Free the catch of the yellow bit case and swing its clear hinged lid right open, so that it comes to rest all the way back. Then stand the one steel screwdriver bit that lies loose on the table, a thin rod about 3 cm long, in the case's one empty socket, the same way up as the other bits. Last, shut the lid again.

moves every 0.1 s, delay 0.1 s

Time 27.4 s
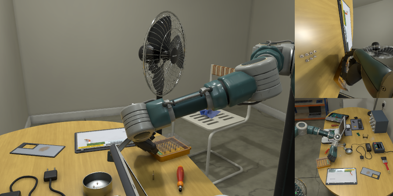C516 R505597435554578533448500585000t518541604i521551605m507544564r490541557l479541552e571534413

R502498501496500507500t500499501i499502502e507483498
Rt501506497i501495497m500501500r499500501l501500500
Rt501505497i501495497m500500497r500500497l501500497
Rr500500497
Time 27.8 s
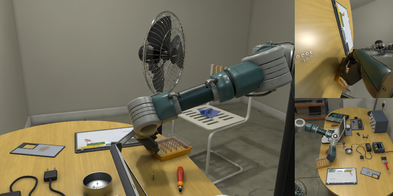C516 R506597435547583529448500585000t517541606i520552608m506544573r490540565l479539559e575528411

Rt501502499i500498499m500500497r500500497l500500497
R501495500499500501500i500499499
R501484500497498504500t500496500i499505500m501500500r500500501l500500501e505483499
R506475504495497507500t500490502i498512500m500500502r500500502e514466498
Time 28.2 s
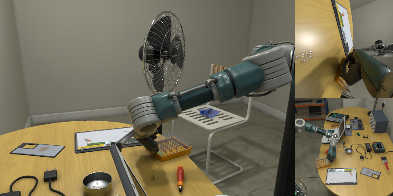C516 R505596435547584529448500585000t518540606i520552608m506544570r490540562l479540556e575528411

R520474513494497509500t500487501i498515500l500500504e526450499
R534481523495498509500t500489502m500500502r500500502l500500502e534446502
R542488528495499508500m500500502r500500502l500500502e534448506
R544494529496500507500t500498499m500500502e532457508
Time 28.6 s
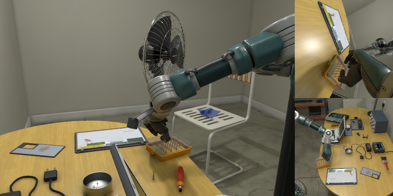C516 R514588441536590523445500583013t518527608i518567608m506544572r490540564l479539559e585510411

R543499529497500506500m500500502r500500501e531467507
R542505528497500505500e527478506
R537514525497500504500e519488503
R528521519498500503500e508495501
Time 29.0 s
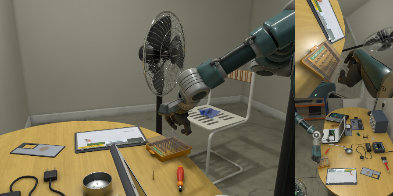C516 R530589451528594518445500583014t518527606i517568608m506544574r490540566l479539560e598495414

R515523510499500502500e497503498
R504519502e492507497
R497510498
R495503496
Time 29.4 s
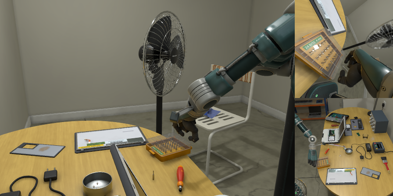C516 R535597455526595517445500583014t518527606i517568608m506544574r490540566l479539560e599495414

R493499495
R491499494
R490499493
R490499493
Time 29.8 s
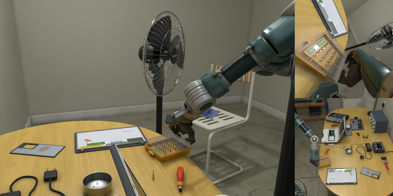C516 R531597453526595517445500583014t518527606i517568608m506544574r490540566l479539560e597497413

R491499493
R493499495
R495499496
R497495497t500502500i500499500
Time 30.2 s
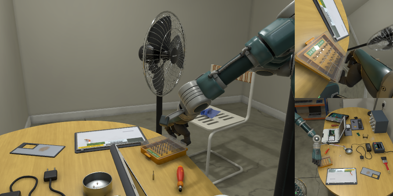C516 R528597450526595517445500583014t518526606i517568608m506544574r490540566l479539560e595498413

R499486499t500504499i500496499m500500499l500500499
R497476498501500499500t500506498i501494498m500500497r500500497l501500497
R486469490502500498500t500507498i501493498
R472471481503500495500t500498501i500501501m500500501r500500501l500500501
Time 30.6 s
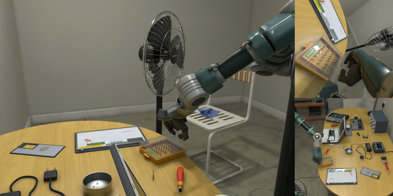C516 R526591449527595518445500583008t518531605i518563606m506544572r490540564l479539558e596496413

R461480474504500493500t500500501i500498500m500500501r500501502l500500501
R457489471505500492500t500497502i499503502m500500502r500500502l500500502
R455493469506500493500r500500501
R459494471505500494500t500498500i500502501
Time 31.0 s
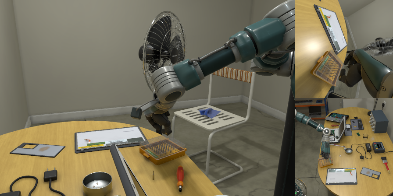C516 R510583438535591523445500583008t518531606i518563608m506543573r490540565l479539559e586502413

R467496477504500495500
R481498486502500496500
R493499495
R500499499
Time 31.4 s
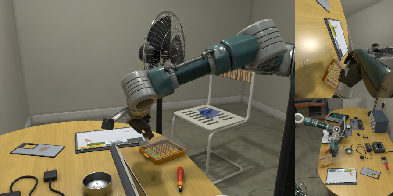C516 R499582431542586528445499583010t518529606i518564608m506543574r490540566l479539559e572513416

R502499500499500501500
R501499500
hold
R501501500501500498500
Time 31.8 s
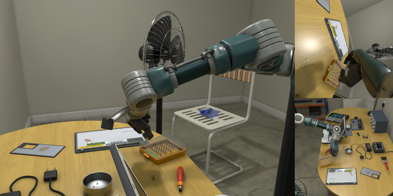C516 R499582431541587528445500583010t518529606i518564608m506543574r490540566l479539559e571513416

R502505500504500495500
R501509499507500491500e484530502
R501514499509500487500e478545504
R502520498510500484500e473552510
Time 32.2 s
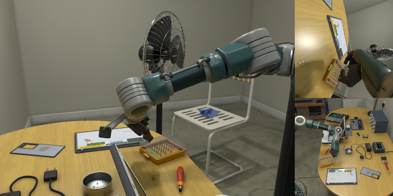C516 R499584430548581533445499583010t518529606i518564608m506543574r490540566l479539559e568518416

R504528500510501483500
R505530501508501487500e475550519
R506526503505500493500e488537512
R507517503e500522503
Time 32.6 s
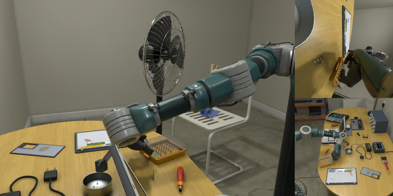C516 R500595431563565542445500583010t518529606i518564608m506543574r490540566l479539559e558538421

R508506504e507508497
R507501505e506507495
hold
hold
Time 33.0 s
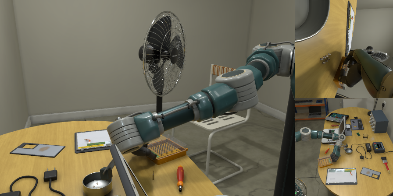C516 R503598432564564543445500583010t518529606i518564608m506543574r490540566l479539559e561543420

hold
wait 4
R499498501499502500500
R497497502499504500500
R499497503
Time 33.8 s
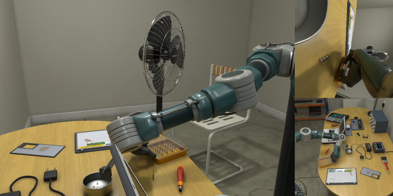C516 R502597432564564541446500584010t518529606i518564608m506543574r490540566l479539559e561543420

R503499504
R506500502
R505500502t500502500i500497500
R504500502t500505500i500495500
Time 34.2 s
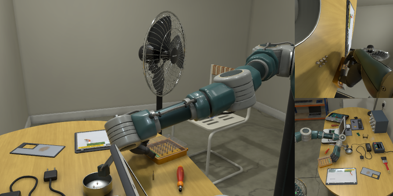C516 R502597433565564540448500585010t518529606i518564608m506543574r490540566l479539559e560543420

R504500503i500495500
Ri501495500
R504499502i501495500
R503499502t500501500i501495500
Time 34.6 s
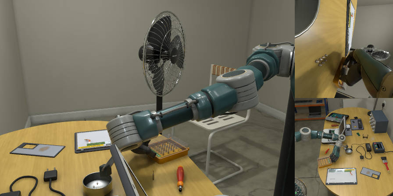C516 R503598433565564540448500585002t518534606i518559608m506543574r490540566l479539559e561543419

R503500502t500502500i500501499
Rt500503500
Rt500503500
R502499501t500503500
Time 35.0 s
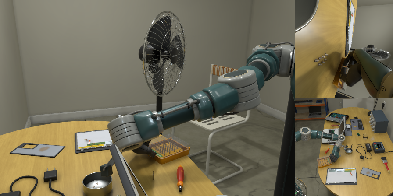C516 R504598434565564540448500585000t518537606i519558607m506543574r490540566l479539559e562543419

Rt500503500
Rt500503500
Rt499503500
Rt499503500
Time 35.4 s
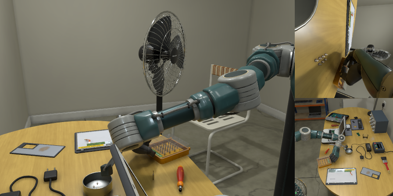C516 R504598434565564540448500585000t518540606i519559607m506543574r490540566l479539559e562543419

Rt500500499i500498499
Rt501504497i501494498m500500498r500501498l500500498
Rt502508494i502490495m500500497r500500497
R501499500
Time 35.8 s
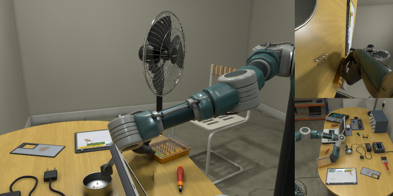C516 R504598434565564540448500585000t518543604i519555606m506543573r490540565l479539558e562543419

R500499499t500501499i500498499m500499500r499500500
R499498499t500492503i499504501m500500502r500500502l500500501
R501498499t499488503i498508502m500500503r500500502l500500502
R503499499r500500502
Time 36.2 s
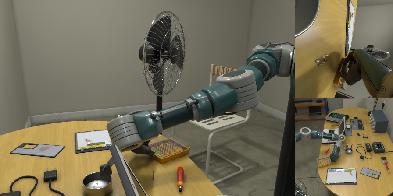C516 R503598433565564540448500585000t518540606i519557606m506543573r490540565l478539558e561543419

R504499499t500494500
hold
R503499502
R503499502
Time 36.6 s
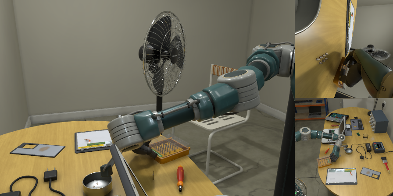C516 R504597433565564540448500585007t518531606i518563608m506543574r490540566l478539559e562543419

hold
hold
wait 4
R502499501500498500500
R503500502500497500500
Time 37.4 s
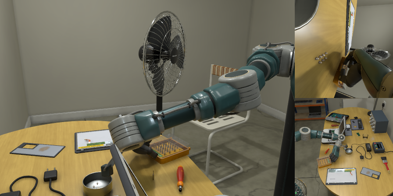C516 R504597433565564540447500585007t518531606i518563608m506543574r490540566l478539559e563543418

R504499502
R504499502
R504499502
R504499502
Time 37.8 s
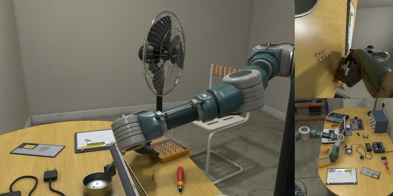C516 R505598434564564542445500584007t518531606i518563608m506543574r490540566l478539559e565543417

R504499502
R504499502i499500500
hold
hold
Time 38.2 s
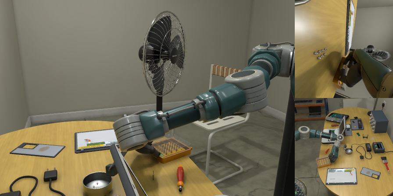C516 R506598434564564542445500584007t518531606i518563608m506543574r490540566l478539559e566543416

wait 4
Rt500505500i501495500
R502500501
R503500502i501495500
Rt500500499i500497498
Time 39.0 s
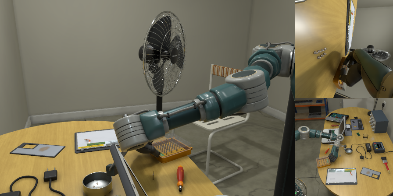C516 R506598434564564542445500584003t518533607i518560609m506543574r490540566l478539559e566543416

Rt500505497i501493496m500500498r500501498l501500498
Rt501509494i502490493m500500497r500500497
Rt501511494i502489494m500500497r500500497l501500497
Rt501512494i502488494m500500497r500500497
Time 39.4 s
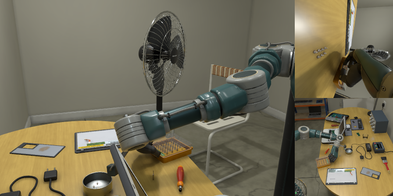C516 R506598435564564542445500584004t518533606i518559608m506543573r490540564l479539558e567543416

Rm500500497r500500497l500500498
Rm500500497r500500497l500500498
R502498501499499502500m500500497r500500497l500501498
R502497501497499506500e508489495
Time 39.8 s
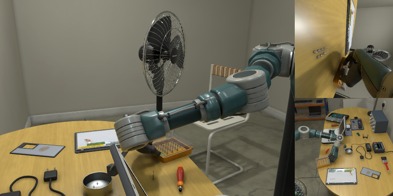C516 R506598435564564542445500584004t518533607i518559609m507543569r490540561l479539555e567543416

R502497501494500509500m500500497r500501497l500501498e512482493
R502496501493500511500e511478492
R502497501493500511500m500500497l500501498e513478493
R502497501493500511500
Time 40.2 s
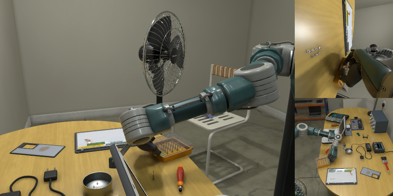C516 R506598435557573537445500584004t518533607i518559609m507543565r490541558l478541553e571537413

R502498501493500510500m500501498r499501499l500501499e511479496
R502499501494500509500e510482497
R502497501495500508500e509483498
R502498501495500508500m500501500r500502499e508487498
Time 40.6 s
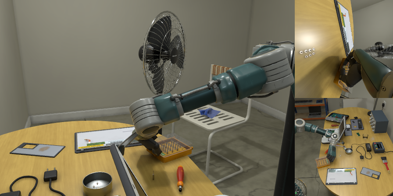C516 R506597434546583530445500584004t518533607i518559609m507544563r490542556l478542551e577528411

R502499501495500507500e507487499
R502498501496500507500e506489499
R502498501496500507500e506490499
R502498501496499506500e506488500
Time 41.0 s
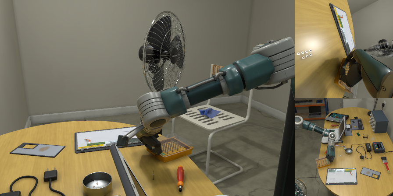C516 R506597435538589524445500584004t518533607i518559609m507545563r490543556l478542551e580522410

R502498501496500506500
R501499501497500505500e503491501
R501499501497500506500
R502499501495500507500e505488501
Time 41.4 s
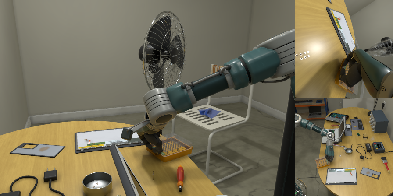C516 R506597434530593520445500584004t518533607i518559609m507545563r490543556l478542551e583518409

R503498501495500507500e506487501
R502498501496500506500t501511494i502490494
R501498501498500504500t501507496i501493496l500500499e501492502
R501499501498500503500t501506497i501495497
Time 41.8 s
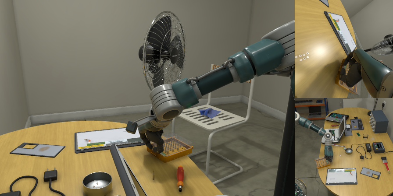C516 R506597434522596514445500584004t517533607i518559609m507545563r490543556l478542551e586513410

R501497500500500501500e495491504
R502496500502500497500t500504499i501497499e492494504
R501494500503500495500t500501500e489495505
R501493501503500495500t499500502i500498502m500498511r500497511l501497509e490496505
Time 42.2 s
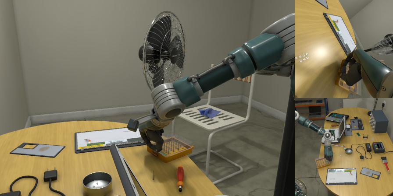C516 R506596434521597514445500584000t518539604i519554606m507545563r490543556l478542550e585509411

R502490501503500496500t499501502i499498502e493493505
R502489501503500497500t500502502i500498501
R502491500502500497500t500504501r500500502
Rt500502499i500497499
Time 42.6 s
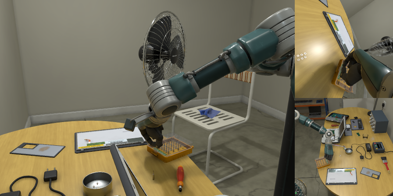C516 R506593435527595518445500583000t517540606i519552608m507543573r490540566l478539559e582507413

Rt501506496i501493496m500501498r500500497l501500498
Rt501502498i501496498m500500497
R501500500501500498500t500501499i500498499
R500502499504499495500t500497499i500503499m500499500r500500501l500500501
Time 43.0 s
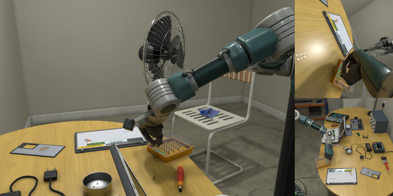C516 R507592435529594519445500584000t518540606i519551608m507544572r490540564l479539558e582507413

R499504498507498491500t500493500i499509500m500500502r500500502
R499506498509498488500t500491501i499511500r500500502l500500502
R499507497510497486500t500494501m499500502
R499508498511497484500t500497500m499500502
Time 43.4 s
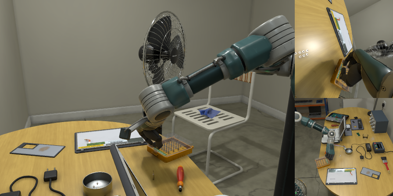C516 R506593434538588527443500582002t518534606i518559608m507543573r490540565l479539559e577513413

R501508498511498484500
R502508500511499484500
R503506501510500487500
R503504502507500491500e489528504
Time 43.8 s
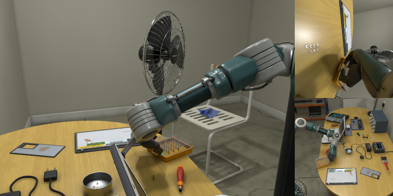C516 R507596434555573541441500581007t518531606i518563608m506543574r490540566l479539559e570526414

R503502502504500495500e495518502
R504500502
hold
R502499501e500504499
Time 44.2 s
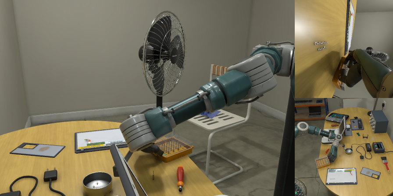C516 R508597435562564546441500580007t518531606i518563608m506543574r490540566l479539559e568533415

Re499505501
hold
hold
hold
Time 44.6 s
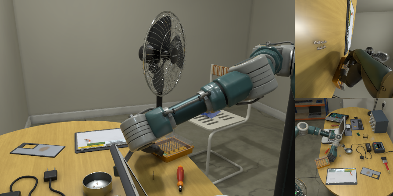C516 R508597435562564546441500580007t518531606i518563608m506543574r490540566l479539559e568533414

hold
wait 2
R502498502
hold
R503499502
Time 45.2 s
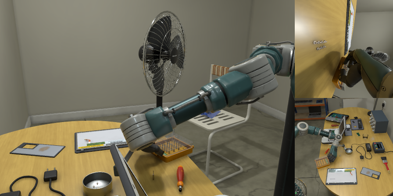C516 R508597435562564546441500580007t518531606i518563608m506543574r490540566l479539559e568533414

R503500502e497497501
R504499502
R503499502
R503500502
